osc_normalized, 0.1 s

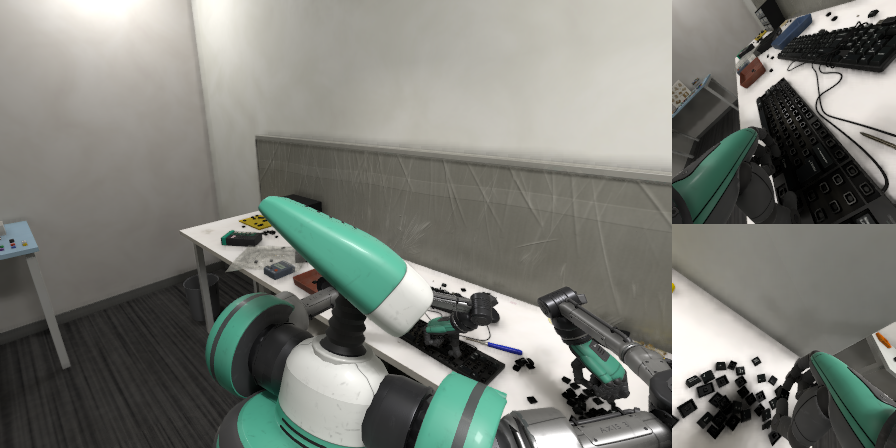R 554 -376 84, 1 1 -100, -22 -98 -1, 4, tips 18 33 106, 19 59 108, 6 44 64, -10 42 58, -22 41 52. L 580 -20 21, -1 1 -100, -23 -97 -1, 33, tips 15 -14 110, 15 -80 111, 6 -43 74, -10 -40 66, -21 -39 59. Base. Camera -270 -272 702, 76 56 -33, 59 -81 -1

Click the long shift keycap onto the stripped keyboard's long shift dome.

[0.000, 0.000, 0.000, 0.000, 0.000, 0.000, 1.00, 0.000, 0.000, 0.000, 0.000, 0.000, 0.000, 0.000, 0.000, 0.000, 0.000, 0.000, 0.000, 0.000, 0.000, 0.000, 0.016, 0.072, 0.004, 0.049, -0.018, 0.000, 0.30, 0.000, 0.000, 0.000, 0.000, 0.000, 0.000, 0.000, 0.000, 0.000, 0.000, 0.000, 0.000, 0.000, 0.000, 0.000, 0.000, 0.000, 0.000]
